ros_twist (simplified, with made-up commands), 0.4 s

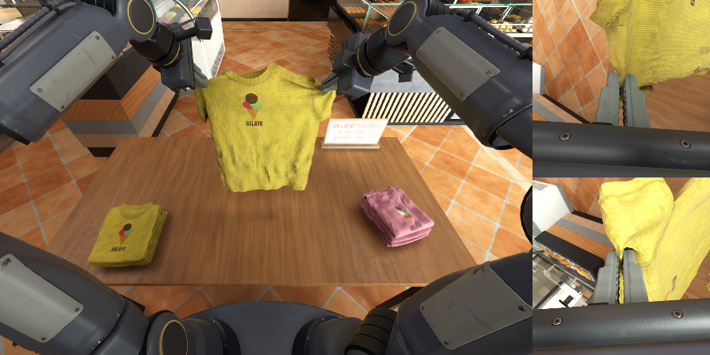R 573 -149 1341, 62 36 -69, -77 13 -63, 4. L 569 156 1353, 63 -22 -74, -77 -10 -63, 4. Base. Head 0 49. Camera 51 0 1592, 66 0 -75, 0 -100 0

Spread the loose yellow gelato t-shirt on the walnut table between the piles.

right_twist: {linear: {x: -0.001, y: 0.001, z: 0.001}, angular: {x: 0.00, y: -0.01, z: 0.01}}
right_gripper: {position: 0.004}
left_twist: {linear: {x: 0.002, y: 0.002, z: 0.004}, angular: {x: 0.00, y: -0.01, z: -0.01}}
left_gripper: {position: 0.000}
cmd_vel: {linear: {x: 0.000, y: 0.000}, angular: {z: 0.000}}
head: {pan: 0.00, tilt: 0.00}
